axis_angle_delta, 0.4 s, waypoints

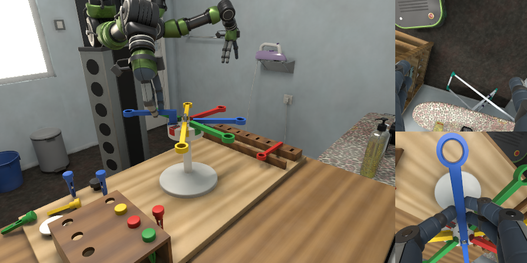R 324 -403 237, 8 10 -99, -34 94 7, 6, tips 0 -12 144, 12 10 146, -12 11 146. L 329 382 260, 0 0 -100, 17 99 0, 126, tips 0 75 145, 12 -74 147, -12 -74 147. Base. Camera 655 -944 449, -34 85 -41, 93 36 -3

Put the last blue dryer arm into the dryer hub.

right position: 0.0 0.0 -1.2; rotation: 0.08 0.99 -0.07 0.5; gripper: 0.0; thumb: 0.0 1.7 -0.8; index: 0.0 -1.5 -0.6; middle: 0.0 -1.7 -0.8
left position: 0.0 0.0 0.0; rotation: 0.56 -0.83 0.06 0.1
base: 0.0 0.0 0.0
